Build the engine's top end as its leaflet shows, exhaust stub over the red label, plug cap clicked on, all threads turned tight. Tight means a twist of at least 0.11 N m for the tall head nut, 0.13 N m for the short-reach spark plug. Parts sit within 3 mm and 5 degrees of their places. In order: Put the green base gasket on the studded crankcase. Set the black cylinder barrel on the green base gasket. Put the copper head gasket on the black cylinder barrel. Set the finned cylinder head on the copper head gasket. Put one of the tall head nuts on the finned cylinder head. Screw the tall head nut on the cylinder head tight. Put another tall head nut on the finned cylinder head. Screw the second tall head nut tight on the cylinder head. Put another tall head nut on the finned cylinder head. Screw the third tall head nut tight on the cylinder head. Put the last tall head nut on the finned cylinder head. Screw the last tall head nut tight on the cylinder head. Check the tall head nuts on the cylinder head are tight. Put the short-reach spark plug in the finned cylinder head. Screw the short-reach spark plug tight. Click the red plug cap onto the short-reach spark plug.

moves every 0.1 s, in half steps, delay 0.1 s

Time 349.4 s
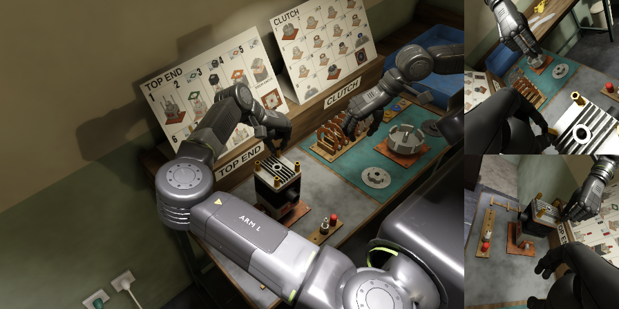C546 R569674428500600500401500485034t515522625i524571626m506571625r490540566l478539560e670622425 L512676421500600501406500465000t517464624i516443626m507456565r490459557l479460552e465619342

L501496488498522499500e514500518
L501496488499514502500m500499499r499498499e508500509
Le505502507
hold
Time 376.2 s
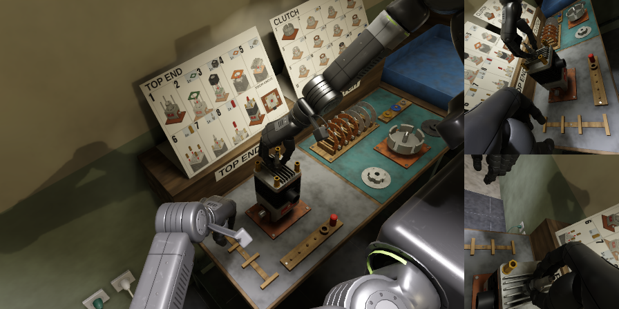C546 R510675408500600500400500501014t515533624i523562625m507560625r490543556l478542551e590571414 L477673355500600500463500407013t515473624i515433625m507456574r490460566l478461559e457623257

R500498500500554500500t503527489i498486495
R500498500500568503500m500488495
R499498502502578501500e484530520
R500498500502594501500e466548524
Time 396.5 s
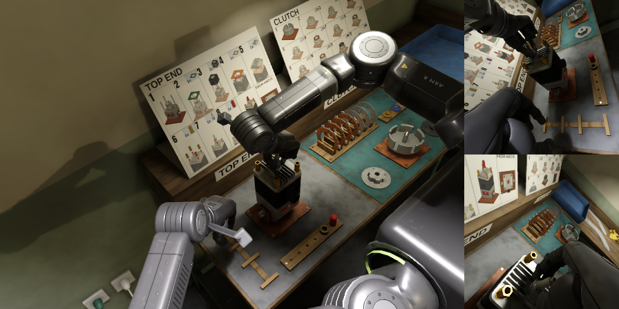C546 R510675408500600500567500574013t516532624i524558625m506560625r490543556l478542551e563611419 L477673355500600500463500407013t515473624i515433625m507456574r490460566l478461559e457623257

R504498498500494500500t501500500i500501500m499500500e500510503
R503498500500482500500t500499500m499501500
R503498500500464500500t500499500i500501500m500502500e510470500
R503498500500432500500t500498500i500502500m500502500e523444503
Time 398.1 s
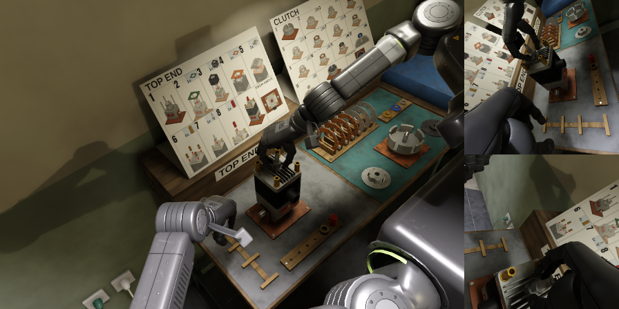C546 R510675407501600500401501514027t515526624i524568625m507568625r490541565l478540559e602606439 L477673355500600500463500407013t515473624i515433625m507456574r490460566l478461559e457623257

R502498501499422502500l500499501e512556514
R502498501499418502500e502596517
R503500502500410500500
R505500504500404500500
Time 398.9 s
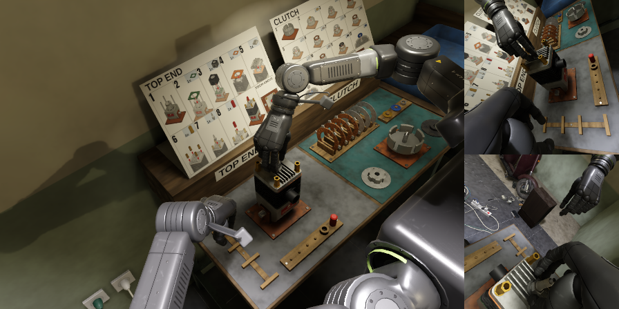C546 R510675407501600500453501412027t515526624i524568625m507568625r490540566l479539560e594628440 L477673355500600500463500407013t515473624i515433625m507456574r490460566l478461559e457622257

R503498500500370500500e389494444
R504498498502370501500
R504498501503368500500e397462430
R504498501503370500500e412444431
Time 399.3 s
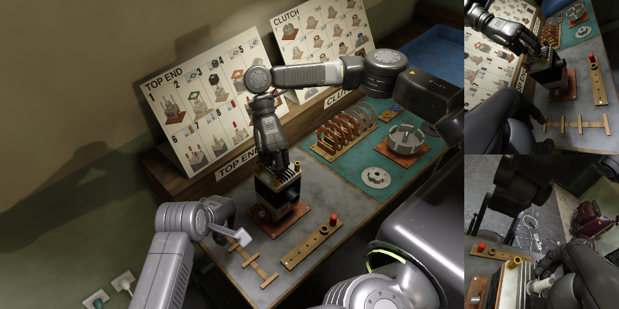C546 R510675407499600499534499406027t515526624i524568625m507568625r490540566l479539560e574629430 L477673355500600500463500407013t515473624i515433625m507456574r490460566l478461559e457622257

R503496502503370500500e426430432
R503494502503378500500e447430441
R503498502503416500500
R503498502503462500500
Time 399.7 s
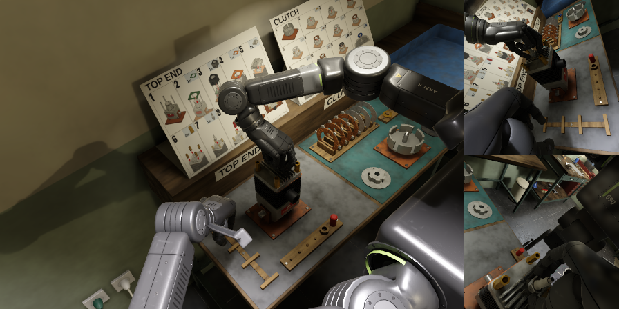C546 R510675407500600499593500462027t515526624i524568625m507568625r490540566l479539560e561618419 L477673355500600500463500407013t515473624i515433625m507456574r490460566l478461559e457623257

hold
R503498502
hold
hold
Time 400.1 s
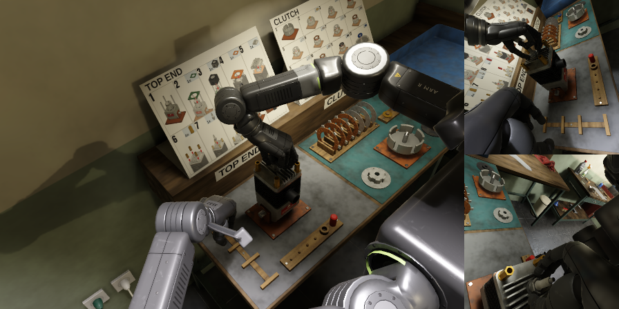C546 R510675408500600500598500478027t515526624i524568625m507568625r490540566l479539560e559616417 L477673355500600500463500407013t515473624i515433625m507456574r490460566l478461559e457623257

hold
R502498497
hold
hold
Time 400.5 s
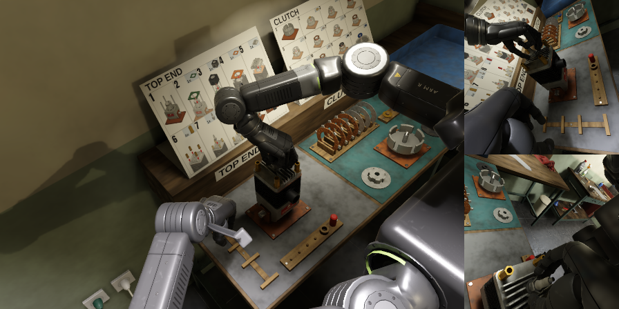C546 R510675407500600500598500478027t515526624i524568625m507568625r490540566l479539560e559616417 L477673355500600500463500407013t515473624i515433625m507456574r490460566l478461559e457623257

R503498500
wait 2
R503498500500490500500
R503498500500482500500e495490491
R503498500500476500500
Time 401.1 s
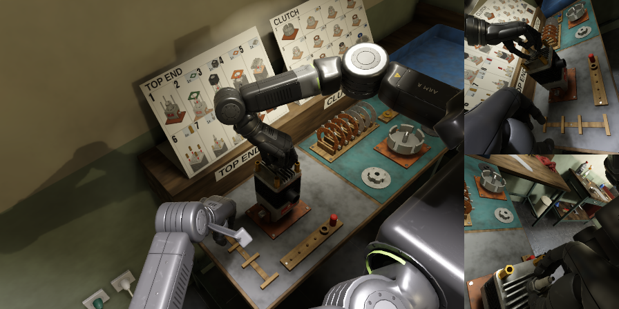C546 R510675407500600500598500481027t515526624i524568625m507568625r490540566l479539560e559616417 L477673355500600500463500407013t515473624i515433625m507456574r490460566l478461559e457623257

R502498501500476500500
R503498502500484500500
hold
hold
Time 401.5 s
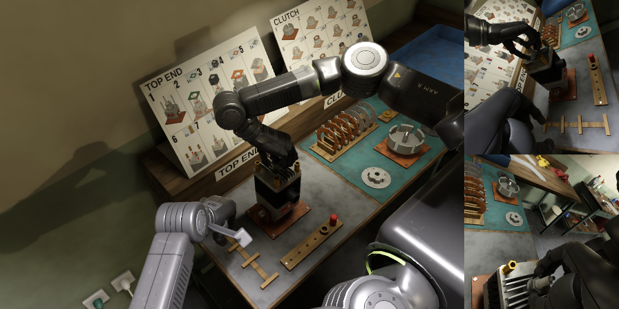C546 R510675408500600500600500494027t515526624i524568625m507568625r490540566l479539560e558614415 L477673355500600500463500407013t515473624i515433625m507456574r490460566l478461559e457623257

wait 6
Rt500504500i500495500m500495500
hold
R504498501500502500500t500504500i500495500m500495500
R504498501500504500500t500504500i500495500m500495500
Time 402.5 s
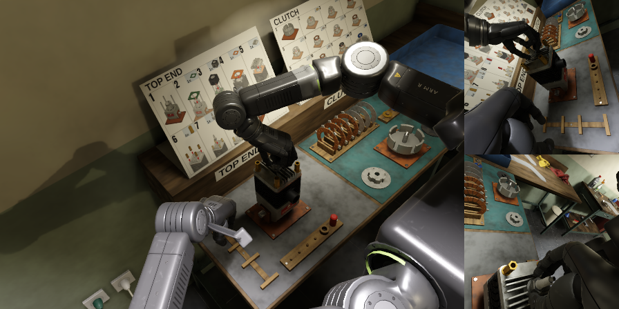C546 R510675408500600500600500494021t515529624i524565625m507564625r490540566l479539560e558614415 L477673355500600500463500407013t515473624i515433625m507456574r490460566l478461559e457623257

R504498501500506500500t500501500i500495500m500495500
R503498500500512500500t500499500i500494500m500500499
R503498500499524502500t500506498i499497499m499496498
R503500500500540503500t502518494i498493497m499492496r500501498l501501498
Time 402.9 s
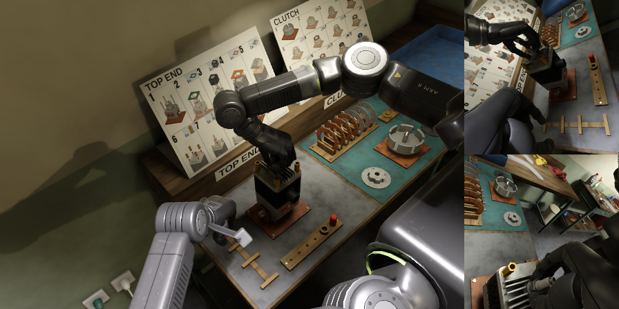C546 R510675408501600500599499490018t515529625i524561626m507562626r490540566l479539560e558614416 L477673355500600500463500407013t515473624i515433625m507456574r490460566l478461559e457623257

R503500500502572501500t502522493i498492496m499490496r500500497e517532524
R503498500500602500500t502519494r500500497l501500497e528528535
R503498500499622502500i499491497m500490496r500500497l501500497
R504498498499626502500r500500497
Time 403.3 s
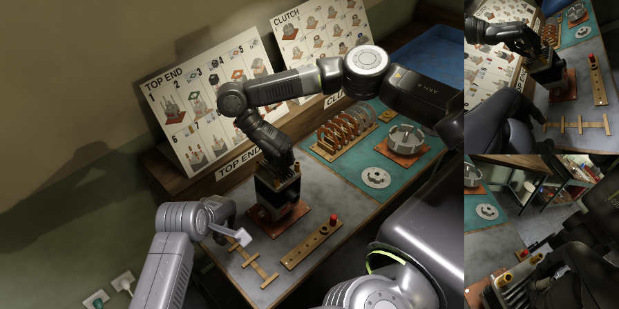C546 R510675408500600500586500450014t515532624i524560625m506561625r490540563l479539557e562619420 L477673355500600500463500407013t515473624i515433625m507456574r490460566l478461559e457623257

R504498498500628500500t502518494i498490497m500489496r500500497l500500498
R503498500500628500500t502522492i497489496m499487495r500500497l500500498e598500564
R503498500500626500500t502518494i498492497m499490496l500500498
R503498500499628502500t502519493i498491496m499489495r500501497l500501498e613476550
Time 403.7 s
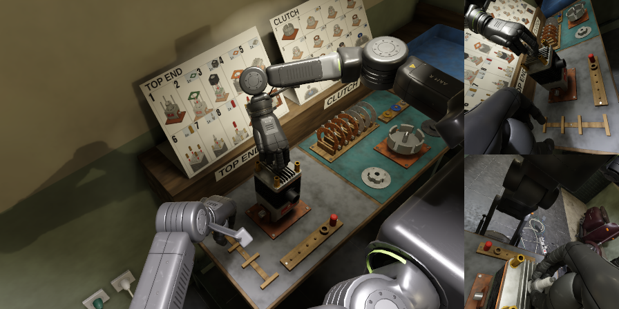C546 R510675408500600501522500402013t515532624i524560625m506561625r490540560l479539554e577621432 L477673355500600500463500407013t515473624i515433625m507456574r490460566l478461559e457623257

R502498501500628503500t502522492i498489496m500488495l500501498
R502498501502628501500t502520493i498491497m500489496e597442522
R502498501499616502500t502522492i498489496m500488495r499501499l500501499e572426506
R502498501499600502500t503524491i498488496m499486494l500501499
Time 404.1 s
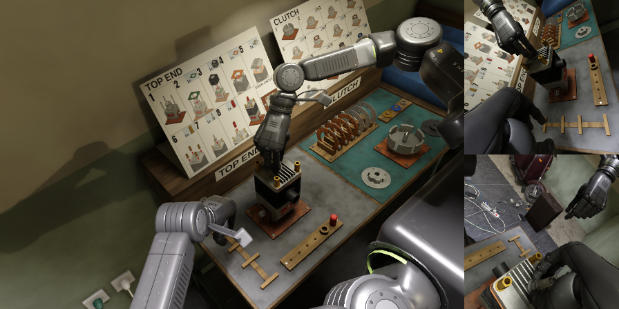C546 R510675408501600501442501418014t515532624i524560625m506561625r491541557l479540552e597614439 L477673355500600500463500407013t515473624i515433625m507456574r490460566l478461559e457623256

R502498501499586502500t503526490i498487495m499486493r499501499
R502498501502564501500t502522492i498489496m499487494r500502499l500501499
R502498501502546501500t502518494i498492497m499490496e487422465
R502498501500534500500
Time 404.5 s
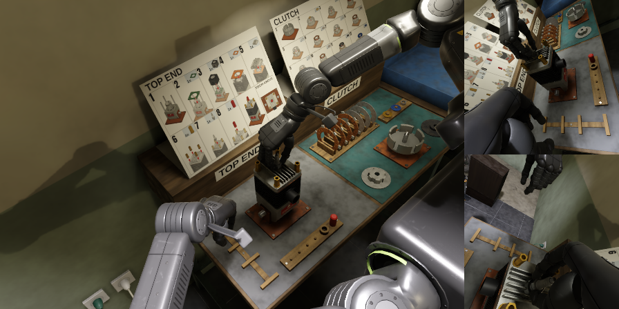C546 R510675408500600500407500463013t515532624i524559625m506561625r490542556l478542551e602598436 L477673355500600500463500407013t515473624i515433625m507456574r490460566l478461559e457623257

R502498501500530500500e476432459
R502498501500530500500
R502498501500530500500t502520493i498491497m500489495
R502498501500530500500t502519494
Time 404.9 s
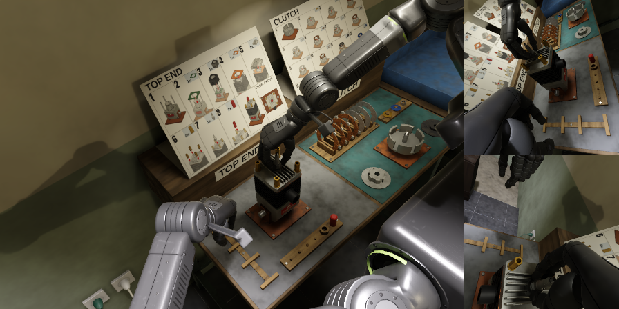C546 R510675407500600500402500483013t515532624i524559625m506561625r490543556l478542551e598585428 L477673355500600500463500407013t515473624i515433625m507456574r490460566l478461559e457623257

R502498501500530500500t502521492i498490496m500488495e450428415
R504500501500536500500t502518494i498492497m499490496e473464456
R504500501498544499500t502520493i498491497m499489496
R503498502499550502500t502518494m499489495
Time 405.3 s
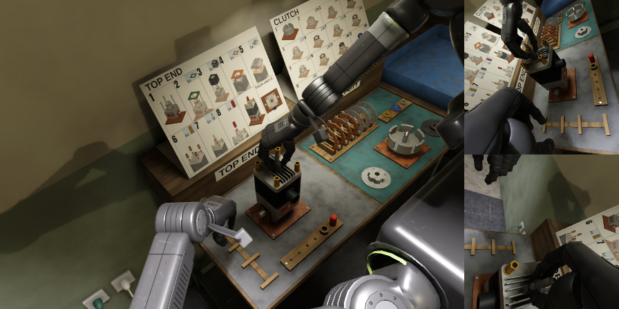C546 R510675407501600501400501503013t515532624i524559625m506561625r490543556l478542551e590573415 L477673355500600500463500407013t515473624i515433625m507456574r490460566l478461559e457623257

R503498502499554502500t502520493
R503498502502556501500m500488495
R502500501500574500500t502523491i498488495m500487494e472526506
R502500501500598500500t502525490i497487495m499486494e458550518
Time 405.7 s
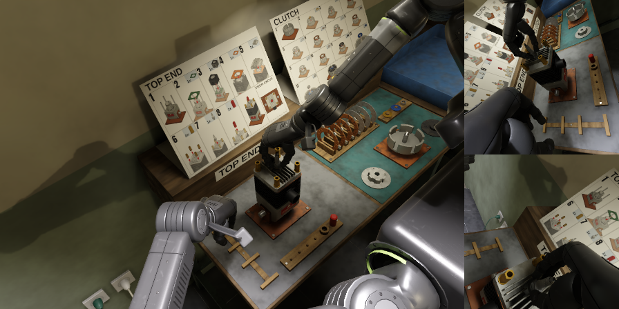C546 R510675407500600500406500535013t515532624i524560625m506561625r490543556l478542551e591577420 L477673355500600500463500407013t515473624i515433625m507456574r490460566l478461559e457622257

R502498501500616500500i497488495e442578526
R503498502500624500500t503524491i497489496m499487494e423580511
R503498502500628500500t503525489i498488495m500486493
R504498501501628498500
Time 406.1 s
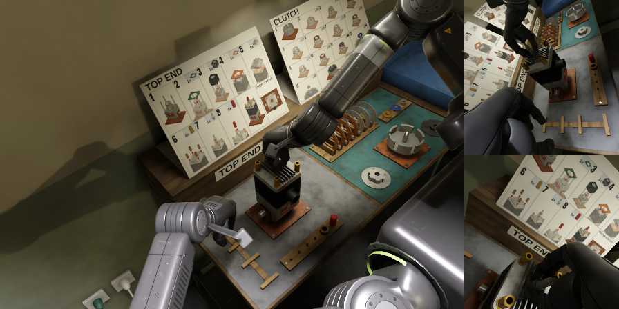C546 R510675407500600499451500587013t515532624i523559625m505561625r490543556l478542551e582589423 L477673355500600500463500407013t515473624i515433625m507456574r490460566l478461559e457623257

R504498501501628498500t503526490
R503498500500626500500t503526490i498489496m499487494e432570480
R504498501500610500500e450590499
R504498501500584500500e465594508
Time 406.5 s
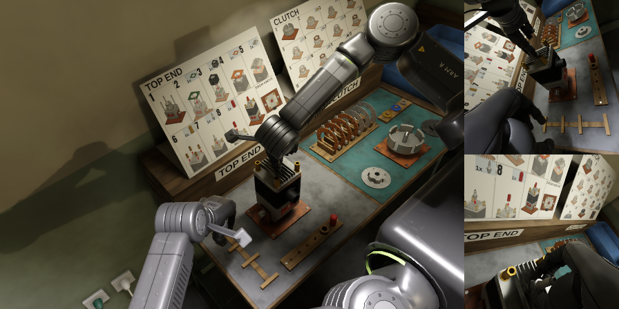C546 R510675408500600500532500595013t515533624i524559625m506561625r490543556l478542551e566597417 L477673355500600500463500407013t515473624i515433625m507456574r490460566l478461559e457623257

R506498499501552498500t503524491
Rt502522492i498489496m500487494
R506498499500506500500t502518494i498491497m501489496
Rt502521492i498490496m500488495
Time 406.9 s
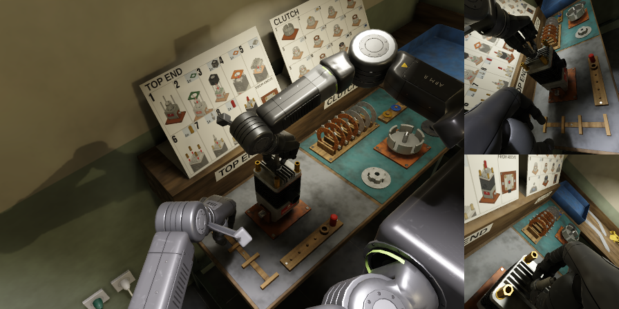C546 R510675408500600500567500574013t515532624i524559625m505561625r490543556l478542551e562609418 L477673355500600500463500407013t515473624i515433625m507456574r490460566l478461559e457622257

Rt502524491i498488496m500487494
Rt501516495i498492497m499491496e502504501
R506498499500496500500t500504499i499498499m500498499e502510504
R504498498500488500500t500499500i500501500m500501500e503510505
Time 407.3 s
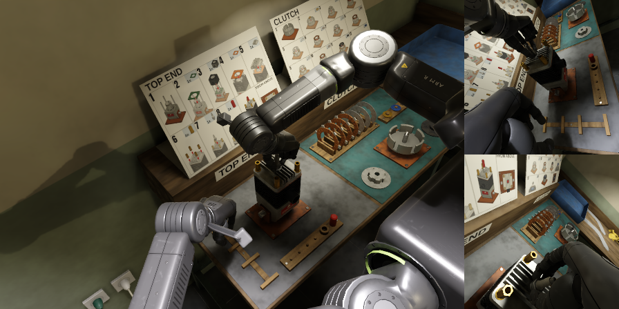C546 R510675408500600500567500574014t515532624i524559625m506561625r490543556l478542551e562610418 L477673355500600500463500407013t515473624i515433625m507456574r490460566l478461559e457623257

R504498498500474500500t500499500i500502500m500502500
R503498500499452502500t500498500i500502500m500502500e515468504
R503498500499418502500t499498500i500502500m500502500e531442509
R504498501502390501500t499495500i500505500m500505500r500499502l500499501
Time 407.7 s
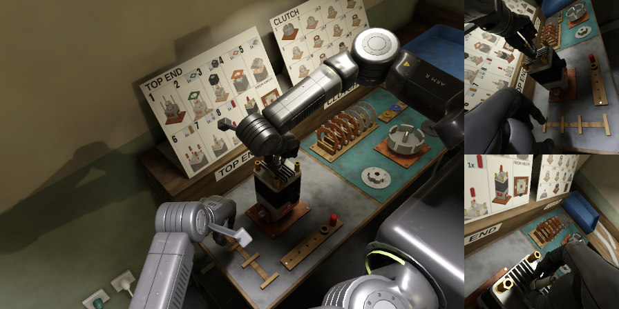C546 R510675408500600499551500586019t516529624i524563625m506564625r490543556l478542551e564609420 L477673355500600500463500407013t515473624i515433625m507456574r490460566l478461559e457623257

R506498499500374500500r500497503l501497503
R504498501500372500500t500498500r500499505l500498504
R503498500500370500500r500499503l501499506
R503498500500372500500r500501505
